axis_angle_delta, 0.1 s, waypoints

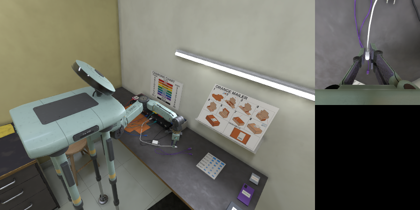R 585 -285 844, 0 0 -100, 79 61 0, 11. Base. Camera -204 -777 1808, 63 56 -55, 70 -71 8

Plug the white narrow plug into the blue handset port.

position: -2.0 3.8 8.8; rotation: 0.02 0.03 1.00 10.7; gripper: 0.0
base: 0.0 0.0 0.0
